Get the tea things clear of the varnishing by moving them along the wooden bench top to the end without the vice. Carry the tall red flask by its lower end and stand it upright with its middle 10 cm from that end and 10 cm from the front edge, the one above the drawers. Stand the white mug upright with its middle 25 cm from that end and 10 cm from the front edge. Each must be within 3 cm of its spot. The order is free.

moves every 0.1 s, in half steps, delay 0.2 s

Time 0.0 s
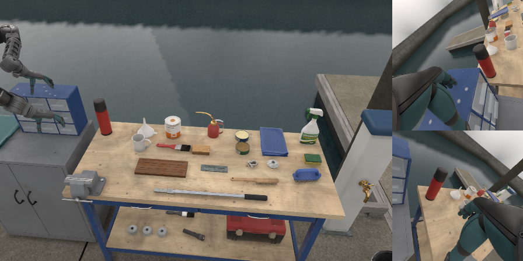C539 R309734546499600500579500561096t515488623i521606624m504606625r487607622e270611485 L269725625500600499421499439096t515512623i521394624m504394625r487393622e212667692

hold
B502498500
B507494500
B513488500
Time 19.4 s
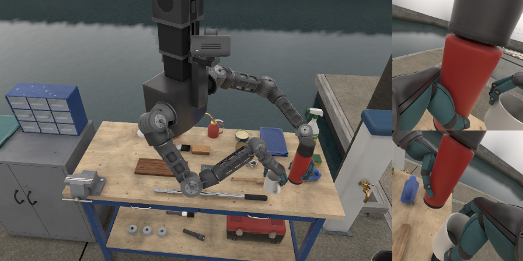C539 R602771492502600505589501455070t516504624i522588625m504589625r488584622e501750469 L633771499442567454438500578062t515492624i521416625m503412625r487412621e602716613

R580536514500506497500e564442504 L586536478500460497500e501514456
R573538512e559444511 L580536481500462497500t503453487m502516498r501510500e499514455
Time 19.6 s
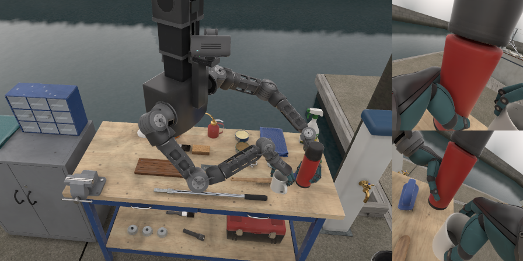C539 R612774494503600505589500454070t516504624i522588625m504589625r488584622e508745470 L643776497448567446428500570062t515492624i521416625m503412625r487412621e602718608

R562542511501504499500e550448516 L567536485500464497500e499514457
R549542509e544456519 L557538486500468497500e496516457
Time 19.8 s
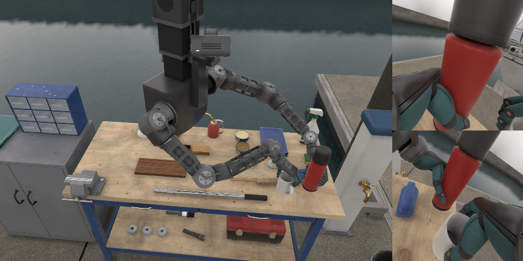C539 R618777496503600505588500452070t516504624i522588625m504589625r488584622e511742471 L650779495454567441421500561062t515492624i521416625m503412625r487412621e602719605

R537542504499502499500e532466520 L547540487501480499500e488526446
R527540503e523474519 L540542488501490499500e482532435
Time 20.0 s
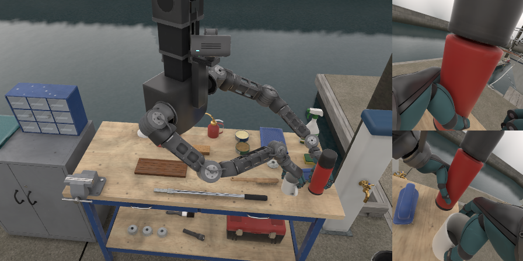C539 R625782497503600505587500451070t516504624i522588625m504589625r488584622e517736473 L658784493462567436414500551062t515492624i521416625m503412625r487412622e601721600

R515536502e516482515 L527540491e480530440
R508530500e511488506 L514536495e481524450
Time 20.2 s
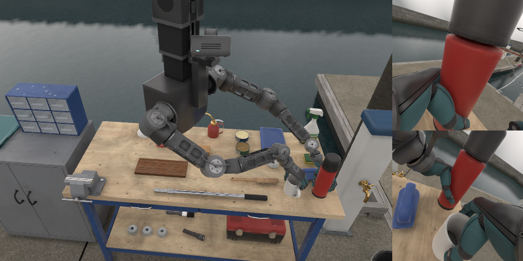C539 R629787498503600505587500451070t516504624i522588625m504589625r488584622e520732475 L663789491468567433410500543062t515492624i521416625m504412625r487412622e600724595

R504522499e507490502 L507526499e487516465
R503512497e504494499 L504516499e491508476
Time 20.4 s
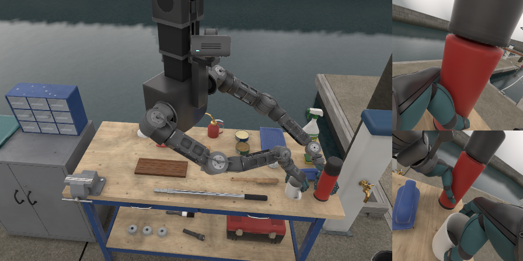C539 R631792499503600505587500451070t516504624i522588625m504589625r488584622e523729477 L666795490469567432409500542062t515492624i521416625m504412625r487412622e596729585

Re501498499 L506506500e498502489
R503500500 Le500504497
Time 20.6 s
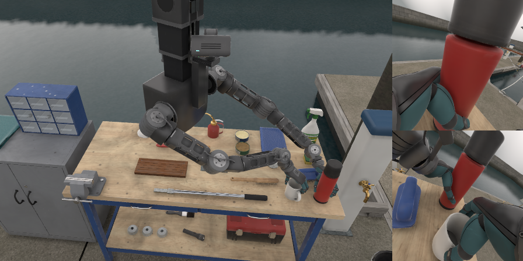C539 R631794499503600505587500451070t516504624i522588625m504589625r488584622e523729478 L666797490469567432409500542062t515492624i521416625m504412625r487412622e595730584

hold
hold
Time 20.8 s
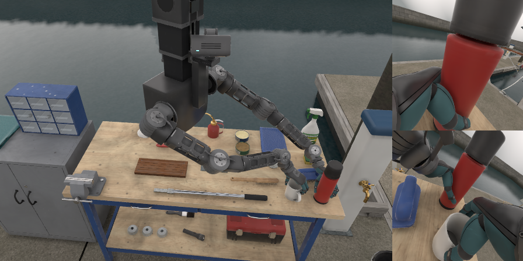C539 R631795499503600505587500451070t516504624i522588625m504589625r488584622e523728478 L667798490469567433409501542062t516492624i521417625m504413625r487413622e595730582

L501496501
L501496501500500500500
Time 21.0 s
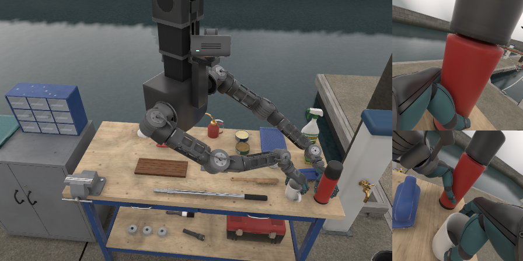C539 R631795498503600505587500451070t516504624i522588625m504589625r488583622e523728478 L667798490469567433409501542062t516492624i521416625m504413625r487413622e595730582

L501496501
R500500500
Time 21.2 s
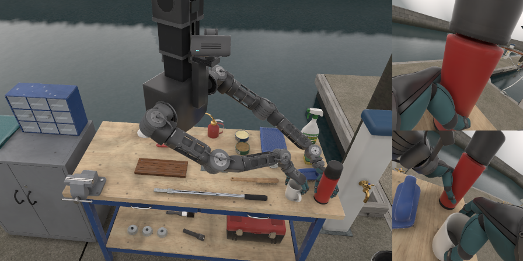C539 R631795499503600505587500451070t516504624i522588625m504589625r488583622e523728478 L667798490469568433409501542062t516492624i521416625m504413625r487412622e595730583

hold
hold
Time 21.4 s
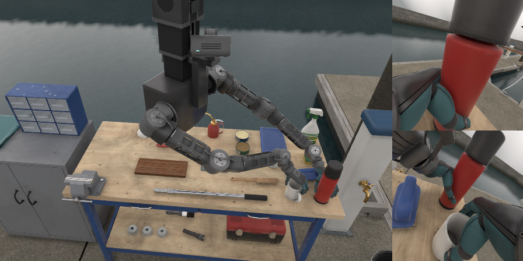C539 R631795499503600505587500451070t516504624i522588625m504589625r488583622e523729478 L667798490470567433409501542062t516492624i521416625m504413625r487412622e595730583

hold
hold
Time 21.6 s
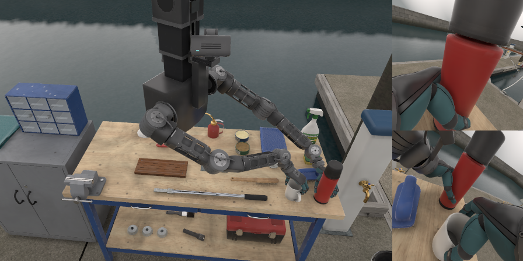C539 R631795499503600505587500451070t516504624i522588625m504589625r488583622e523729478 L667798490469567433409501542062t516492624i521416625m504413625r487412622e595730583

Rt502545492i498470496r501493500 Lt501455489i499524497m501515498
Rt501523499i498486500m501492500r500497500 L503500500t500477497i499512499m501507499r501504500
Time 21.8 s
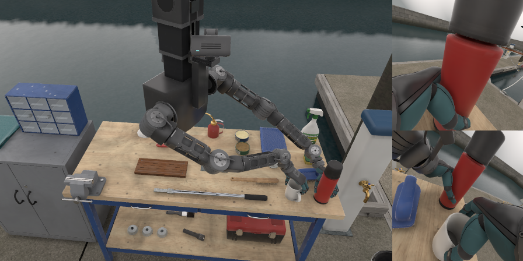C539 R631795499503600505587500451070t516504624i522588625m504589625r488583622e523729478 L667798490469567433409501542062t516492624i521416625m504413625r487412622e595730583

R501502501t500499500i500501500m500501500r500501500 Lt500501500i500499500m500499500r500499500
Rt500498500i500502500m500502500r500503500 Lt500502500i500498500m500498500r500497500
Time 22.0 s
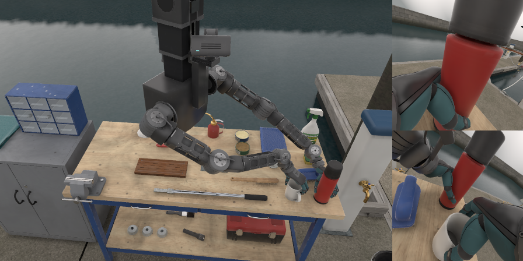C539 R631795499503600505587500451070t516504624i522588625m504589625r488583622e523729478 L667798490469567433409501542062t516492624i521416625m504413625r487412622e595730583

Rt500496500i501504500m500504500r501505500 Lt500503500i500496500m500495500r500495500
Rt500490500i500511500m500512500r501515500 Lt500511500i500489500m500488500r500489500
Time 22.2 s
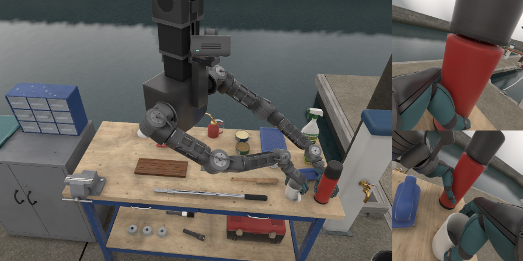C539 R631795499503600505587500451072t516503624i521589626m504590626r487584622e523729478 L667798489469567433409501542064t516494624i521416625m504412625r487412622e595730582

R501500499t500484497i500516498m500516499r500518500 Lt500521497i500477497m500483500r500483500
Rt500488498m500512500r500514500 Lt500518497i500479497
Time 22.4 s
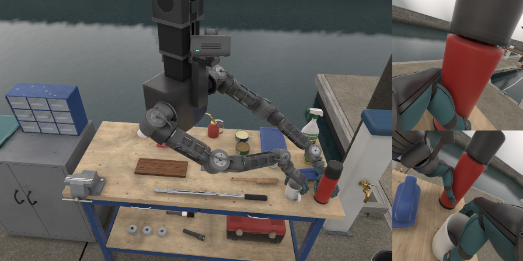C539 R631795499503600505587500451076t516500624i522590625m504592625r488586622e523729478 L667798490470567432409501542069t516496624i521414625m504410625r487410622e595730582

Rt499494498i499506499r499509499 Lt500508499i500490499
Rt499500500m500501500 Lt499500501i500500501
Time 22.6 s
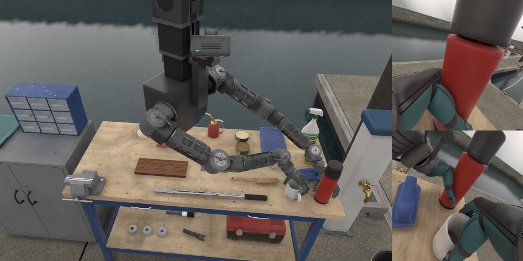C539 R631795499503600505587500451095t516491624i522600625m504601626r488598622e523729478 L668797490470567432409501542089t516506624i521403625m504400626r487400622e595730582

Rt500502501 Lr501500500
Rt500502501r500501500 Lt500497501
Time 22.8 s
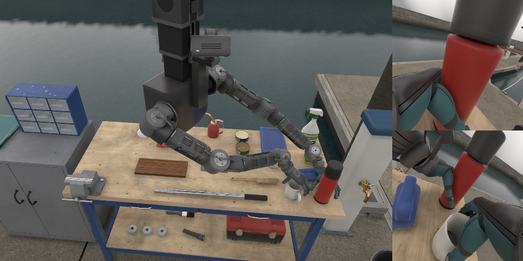C539 R631795499503600505587500451096t516486622i521606624m504607625r488604622e523729478 L667798490470567433409501542096t516515622i521391623m504394625r487393622e595730582

Lt500497501i500501501
Lt500497501
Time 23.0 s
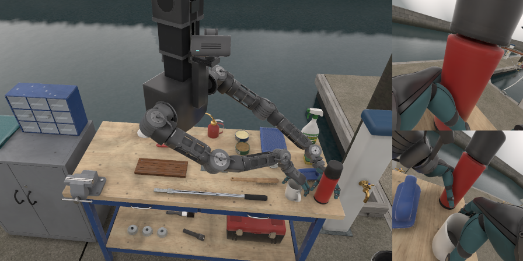C539 R631795499503600505587500451096t515486622i521606624m504607625r487606621e523729478 L667798490470567433409501542096t515514622i521393624m504394625r487393622e595730582

L499500499
Li501501500
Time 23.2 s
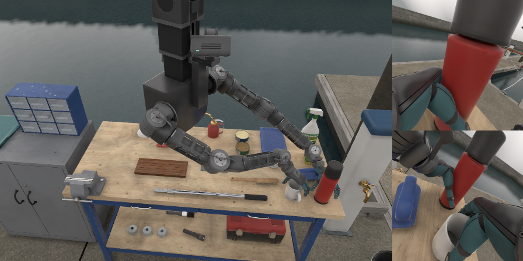C539 R631795499503600505587500451096t515488623i521606624m504607625r487607621e523729478 L667798490470567432409501542096t515512623i521394624m504394625r488393622e595730582

hold
Lt500501500i501499500
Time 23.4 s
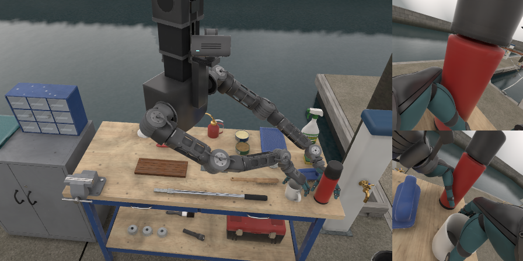C539 R631795499503600505587500451096t515488623i521606624m504607625r487607621e523729478 L667798490470567432409501542096t515511623i521395625m504394625r488393622e595730582

Li501497499
Li500496499
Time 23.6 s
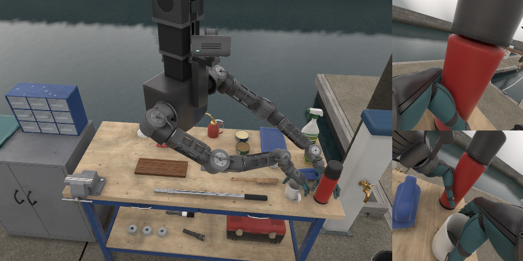C539 R631795499503600505587500451096t515488623i521606624m504607625r487607621e523729478 L667798490469567433409501542096t515511623i521397625m504394625r488393622e595730582

Li500496499
R499492499 L504498510
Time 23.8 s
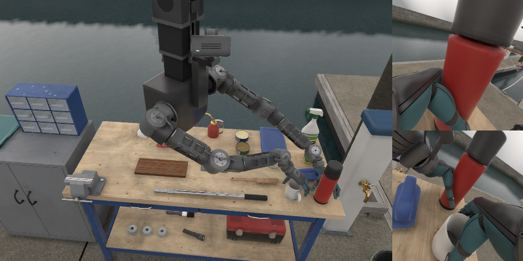C539 R631795499503600505587500451096t515488623i521606624m504607625r487607621e523729478 L667798490469567433409501542096t515512623i522396625m504394625r488393622e595730582

R499478499e504486480 L509494524i500499500
R500462497e506472471 L518484540500498503500
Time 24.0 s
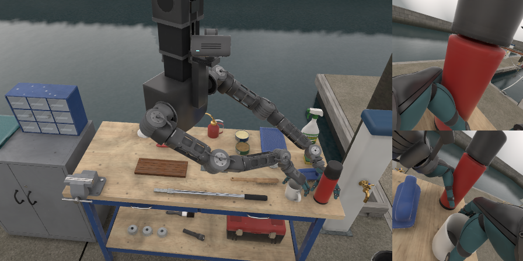C539 R631795499503600505587500451096t515488623i521606624m504607625r487607621e523729478 L667798490469567433409501542096t515512623i521394624m504394625r488393622e595730582

R501450499e506464468 L526468552
R500438497e506464468 L534450561500500500500
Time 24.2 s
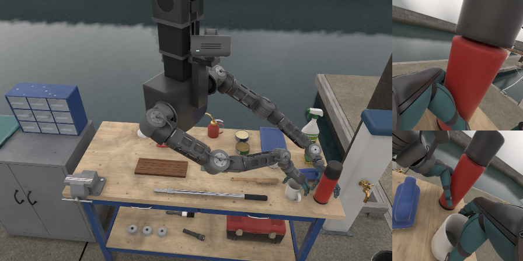C539 R631793498503600505587500451096t515488623i521606624m504607625r487607621e524727476 L668797492470567433409501542096t515512623i521394624m504394625r488393622e596730585

R499428496e506458465 L539440567
R499426496e504454466 L541432563i500501500
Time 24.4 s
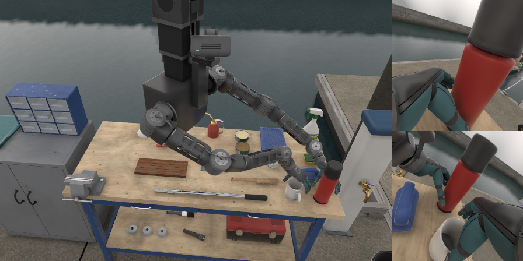C539 R631788498503600505587499451096t515488623i521606624m504607625r487607621e524724473 L670794497469567432409500541096t515512623i521394624m504394625r488393622e597728590

R500430494e503460473 L537432555
R500438494e501470480 L532436544
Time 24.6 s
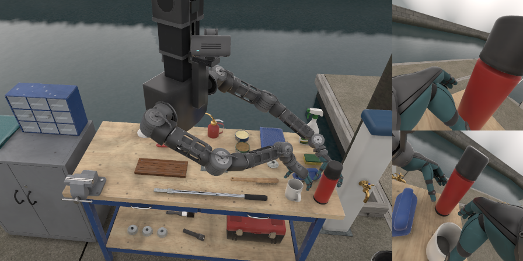C539 R631780498503600505587499451096t515488623i521606624m504607625r487607621e525720469 L675788504470567432409500541096t515512623i521394624m504393625r488393622e600725597

R500444494e501470483 L527442535
R500454494e506462486 L524450527
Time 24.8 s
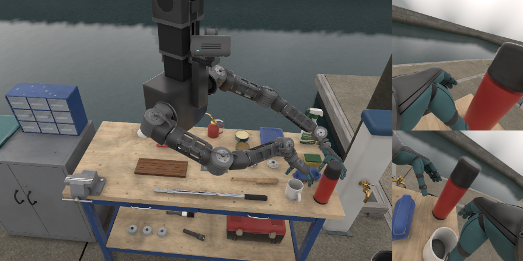C539 R631773497503600505587499451096t515488623i521606624m504607625r487607621e526715466 L679780510470567433409500541096t515512623i521395624m504393625r488393622e601721602

R500462497501502499500e503466486 L519458521
R500474497 L512472513
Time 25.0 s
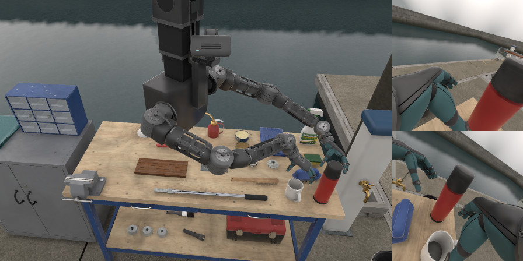C539 R631765497503600505587500451096t515488623i521606624m504607625r487607621e526710463 L682773515469567433409500541096t515512623i521395624m504393625r488393622e603717605

R499490499
hold
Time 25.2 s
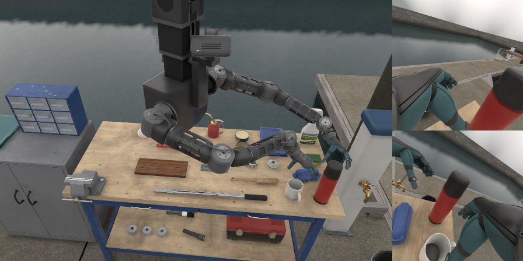C539 R631762496504600505587499450096t515488623i521606624m504607625r487607621e526708462 L684769517469567433409500542096t515512623i521395624m504393625r488393622e603715606

hold
R500500500 L500500500
